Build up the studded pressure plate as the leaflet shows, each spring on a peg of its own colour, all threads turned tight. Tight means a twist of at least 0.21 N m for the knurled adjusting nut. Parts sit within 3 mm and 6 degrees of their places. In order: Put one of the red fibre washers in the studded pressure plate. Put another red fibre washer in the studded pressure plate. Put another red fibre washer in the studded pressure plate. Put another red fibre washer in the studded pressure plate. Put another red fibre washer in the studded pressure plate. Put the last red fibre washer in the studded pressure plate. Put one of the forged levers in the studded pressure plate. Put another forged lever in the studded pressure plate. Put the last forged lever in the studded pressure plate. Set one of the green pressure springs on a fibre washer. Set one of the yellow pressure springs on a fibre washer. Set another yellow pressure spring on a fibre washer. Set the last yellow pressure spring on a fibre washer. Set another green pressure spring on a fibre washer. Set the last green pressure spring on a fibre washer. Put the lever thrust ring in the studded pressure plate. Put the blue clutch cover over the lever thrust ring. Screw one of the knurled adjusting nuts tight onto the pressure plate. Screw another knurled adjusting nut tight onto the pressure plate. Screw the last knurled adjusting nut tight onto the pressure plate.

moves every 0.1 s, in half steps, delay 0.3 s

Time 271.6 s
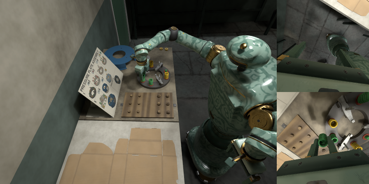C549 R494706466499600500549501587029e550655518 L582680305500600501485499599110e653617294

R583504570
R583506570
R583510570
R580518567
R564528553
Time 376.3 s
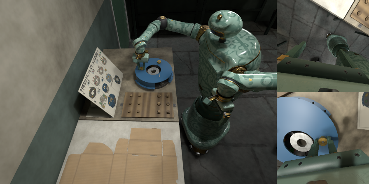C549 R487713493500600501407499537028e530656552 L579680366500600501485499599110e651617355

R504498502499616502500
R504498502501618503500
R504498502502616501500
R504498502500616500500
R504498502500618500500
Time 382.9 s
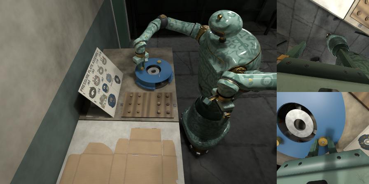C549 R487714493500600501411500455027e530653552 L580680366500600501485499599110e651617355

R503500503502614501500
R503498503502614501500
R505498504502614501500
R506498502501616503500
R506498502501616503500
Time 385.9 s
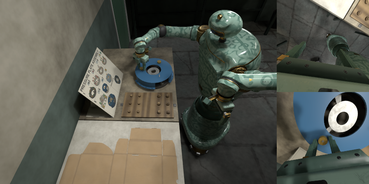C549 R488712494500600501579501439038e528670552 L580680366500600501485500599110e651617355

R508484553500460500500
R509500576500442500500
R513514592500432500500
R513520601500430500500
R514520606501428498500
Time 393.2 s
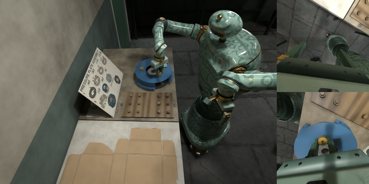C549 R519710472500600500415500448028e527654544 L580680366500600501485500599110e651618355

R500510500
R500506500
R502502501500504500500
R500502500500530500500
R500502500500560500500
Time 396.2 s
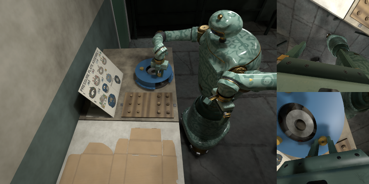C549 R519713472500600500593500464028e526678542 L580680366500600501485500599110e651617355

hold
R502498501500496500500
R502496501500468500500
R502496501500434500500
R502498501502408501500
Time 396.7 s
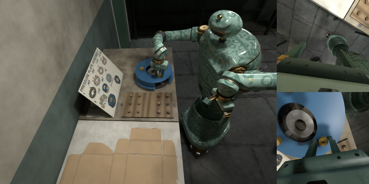C549 R519714472500600500594500465039e526678542 L580680366500600501485500599110e651617355

R502498501500392500500
R502498501501384498500
R500498500501384498500
R500498500500384500500
R502498501500384500500
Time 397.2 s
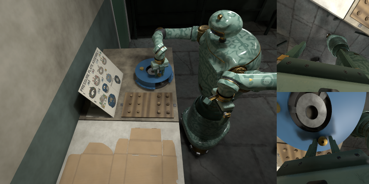C549 R519713472500600501587500550039e526670543 L580680366500600500485500599110e651617355

R502500501500384500500
R500500500500384500500
R500498500501384498500
R502498501501384498500
R503498499498384499500e502484501
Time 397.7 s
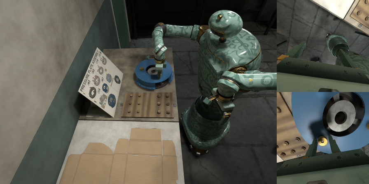C549 R519713472499600501494499600039e526662544 L580680366500600501485500599110e651617355

R501498498498384499500
R500500500501384498500
R502500501501384498500
R502498501500382500500
R502498501498382499500
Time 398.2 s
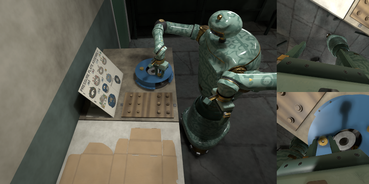C549 R519713472500600501408500539039e527656544 L580680366500600501485500599110e651618356

R500500500499384497500
R500500500501384498500
R500498500500384500500
R502498501500384500500
R502500501501384498500
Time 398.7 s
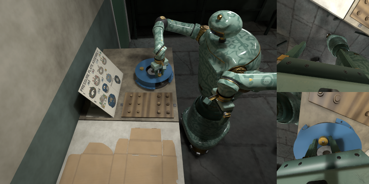C549 R519713472500600501425501434039e528650543 L580680366500600501485500599110e651618356

R500500500499386497500
R500498500498400499500
R502498501500420500500
R501500503500454500500
R500500500500484500500
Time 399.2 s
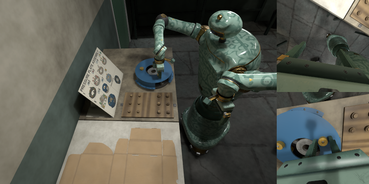C549 R519713472500600500521500402039e529647543 L580680366500600501485500599110e651618356

hold
hold
R502498501500502500462
hold
hold
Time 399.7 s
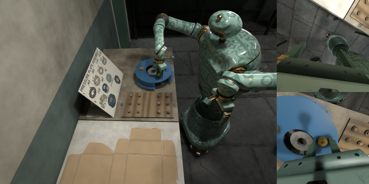C549 R519713472500600501541501409039e529646543 L580680366500600501485500599110e651618356

hold
R500498500500504500500
R500500500500530500500
R500500500500560500500
R500500500500588500500
R500500500501608503500
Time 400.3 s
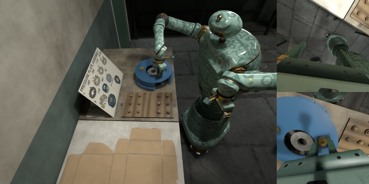C549 R519713472500600501531501405027e529646543 L580680366500600501485500599110e651618356

R499500502501616503500
R499500502500616500500e496522505
R499498502500616500500
R501498503501616503500
R501498503501616503500
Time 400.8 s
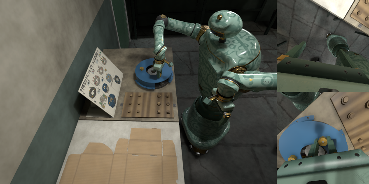C549 R519713472500600501438501422027e528650543 L580680366500600501485499599110e651617355

R501498503502618501500
R501498503500618500500
R503498503501616503500
R503498503502616501500
R503498503502616501500
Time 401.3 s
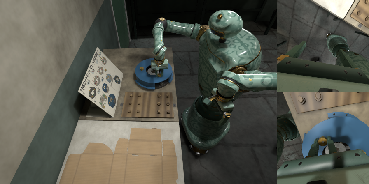C549 R519713472500600500402500521027e527655544 L580680366500600501485499599110e651617355

R503498503502616501500
R503498503500616500500
R503498503502616501500e496530498
R504498502502616501500
R504498502500618500500
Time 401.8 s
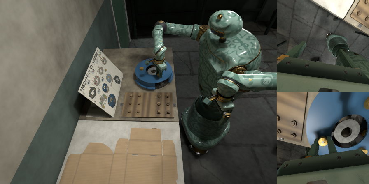C549 R519713472500600500475500597027e526661544 L579680366500600501485500599110e651617355

R504498502500618500500
R504498502502616501500
R502498501500616500500
R503498499499616502500
R503498499501614503500
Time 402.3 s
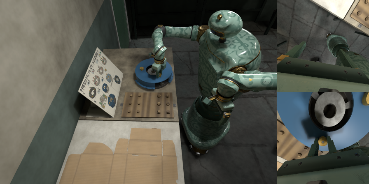C549 R519713472500600501576499565027e526669544 L580680366500600501485500599110e651617355

R500498500500596500500
R500498500499574502500
R500498500499542502500
R500498500500514500500
hold
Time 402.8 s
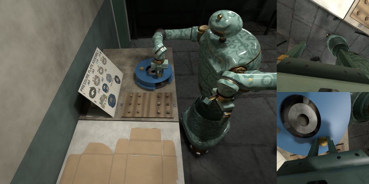C549 R519714472500600501597500475028e526675542 L580680366500600501485500599110e651617355

hold
R500498500500500500511
hold
hold
hold
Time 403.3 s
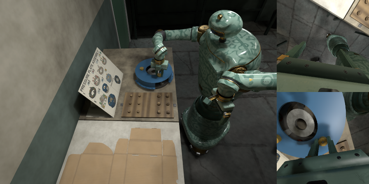C549 R519713472500600501595500469039e526676542 L580680366500600501485500599110e651617355

R502500501500482500500
R500500500500450500500
R500498500500420500500
R502498501500398500500
R502498501500386500500
R500498500500384500500e500478504
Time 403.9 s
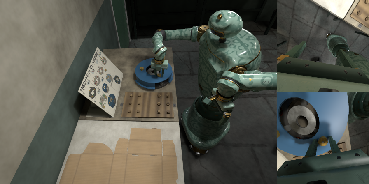C549 R519714472500600501600500494038e526673542 L580680366500600501485500599110e651617355

R500498500501384498500
R502500501501384498500
R502498501498384499500
R502498501498384499500
R500500500500384500500
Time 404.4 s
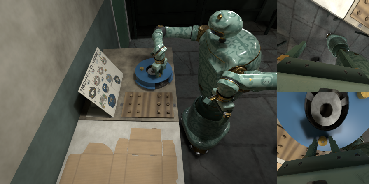C549 R519713472500600501552499585038e526665544 L580680366500600501485500599110e651618355

R500500500501384498500
R502498501501384498500
R502498501500384500500
R502498501500384500500
R500500500500384500500
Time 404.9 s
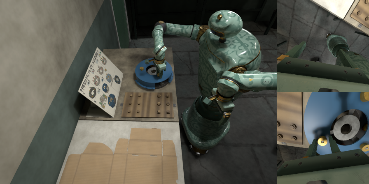C549 R519713472500600501447499584038e527658544 L580680366500600501485500599110e651617355

R500500500499384497500
R502498501501384498500
R500498500500384500500
R501498498498382499500
R502500501501382498500
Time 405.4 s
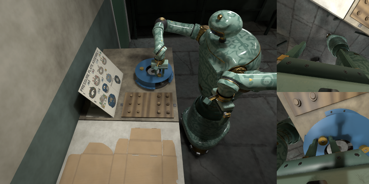C549 R519713473500600501401500490038e528652544 L580680366500600501485500599110e651618355

R502500501501384498500
R502498501501384498500
R500498500500384500500
R500500500500392500500
R502500501501408498500
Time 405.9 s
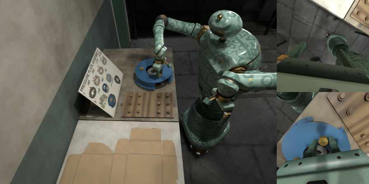C549 R519713472500600501466501406038e529647543 L580680366500600501485500599110e651618355

R500498500501436498500
R500498500500472500500
R502500501500494500500
hold
hold
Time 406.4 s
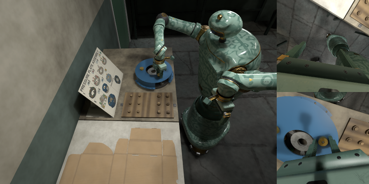C549 R519713472500600501545501411038e529645542 L580680366500600501485500599110e651618355

R500498500500500500462
hold
hold
hold
R502498501500518500500
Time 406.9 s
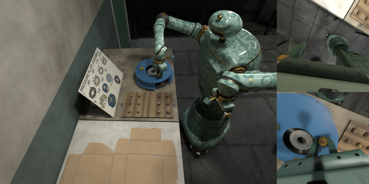C549 R519713472500600501546501411027e529645542 L580680366500600501485500599110e651618355

R500498500500550500500
R500500500499580502500e497514503
R499500502499602502500
R499498502499614502500
R499498502499616502500
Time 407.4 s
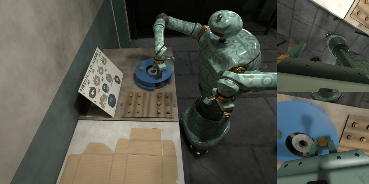C549 R519713472500600501513501401027e529647543 L580680366500600501485500599110e651617355

R501498503499616502500
R501498503501616503500
R501498503501618503500
R501498503499618502500
R500498504499616502500
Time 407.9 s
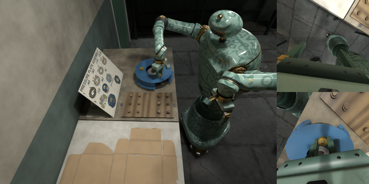C549 R519714472500600501418501443028e528651543 L580680366500600501485499599110e651617355

R500498504502616501500
R501498503502618501500
R503498503501616503500e496526500
R503498503501616503500
R503498503502616501500
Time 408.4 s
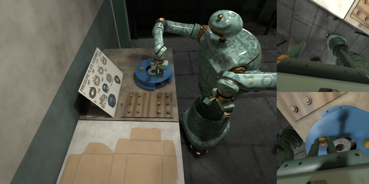C549 R519714472500600501413500549027e527656544 L580680366500600501485499599110e651617355

R503498503500616500500
R503498503500616500500
R503498503502618501500
R503498503502618501500
R502498501499616502500
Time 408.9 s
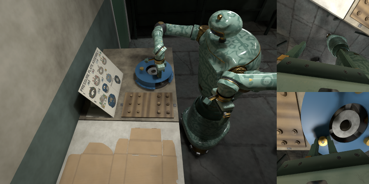C549 R519714472500600501505499600027e526663544 L580680366500600501485500599110e651617355

R502498501499616502500
R502498501500616500500
R502498501500616500500
R502498501499608502500
R500498500499592502500
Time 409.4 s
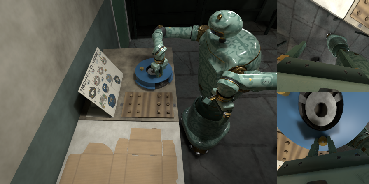C549 R519714472500600501592500539027e526670543 L580680366500600501485500599110e651617355

R500498500500564500500
R500498500500530500500
hold
hold
R499498502500498500511
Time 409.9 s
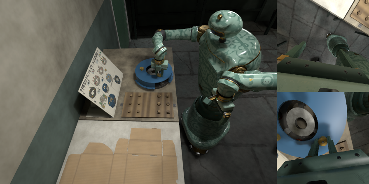C549 R519714472500600501595500469027e526675542 L580680366500600501485500599110e651617355

hold
hold
hold
R503500499500494500500
R503500499500466500500
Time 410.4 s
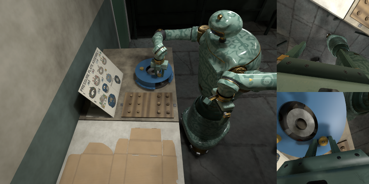C549 R519714473500600501595500470038e526675542 L580680366500600501485500599110e651617355

R500498500500434500500e499490502
R500498500500408500500
R502500501500392500500
R502498501500386500500
R502498501500384500500
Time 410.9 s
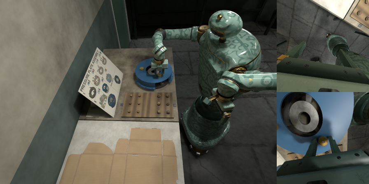C549 R519714472500600501599500514038e526673543 L580680366500600501485500599110e651618355

R500498500500384500500
R500498500501384498500
R500498500501384498500
R503500499498382499500
R502500501498382499500
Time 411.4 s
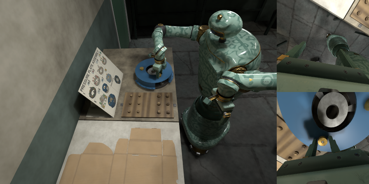C549 R519714472500600501532499595038e526664544 L580680366500600501485500599110e651618356

R502498501500384500500
R500498500500384500500
R500500500500384500500
R500500500501384498500
R502498501501384498500
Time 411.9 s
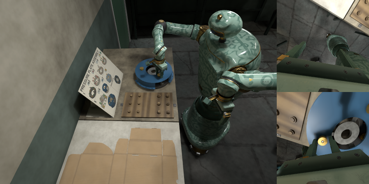C549 R519714472500600501428499570038e527657544 L580680366500600501485500599110e651618356

R502498501498384499500
R502498501498384499500
R500498500500384500500
R500500500501384498500e502490496
R500500500501384498500
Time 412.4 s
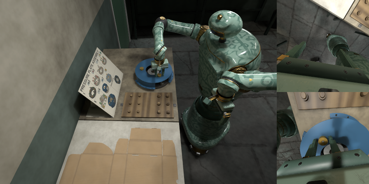C549 R519714472500600500406500467038e528651544 L580680366500600501485500599110e651618356

R502500501500384500500
R502498501498382499500
R502498501501386498500
R500498500500400500500
R500500500500420500500
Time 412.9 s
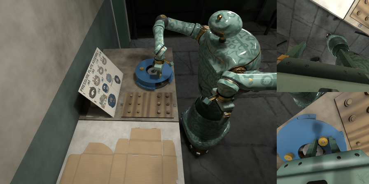C549 R519714472500600501488500401038e529648543 L580680366500600501485500599110e651618356

R500500500500454500500
R502498501500484500500
R502498501
hold
R500500500500502500462
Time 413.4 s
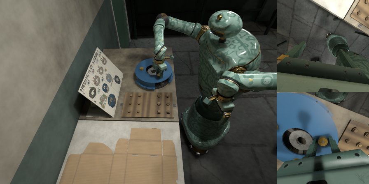C549 R519714472500600501546501411038e529646543 L580680366500600501485500599110e651618356

hold
hold
hold
R500500500500506500500
R500500500500532500500
R500500500500566500500
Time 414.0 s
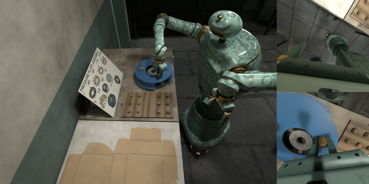C549 R519714472500600501546501411027e529646543 L580680366500600501485500599110e651618356

R500500500500592500500
R500500500500608500500
R499500502502616501500
R499500502502616501500
R499500502502616501500
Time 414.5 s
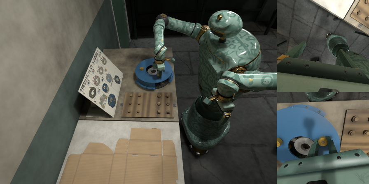C549 R519714472500600501492501400027e529648543 L580680366500600501485500599110e651618356

R501498503502616501500
R501498503502618501500
R501498503502618501500
R501498503502616501500
R501498503502616501500e496524500
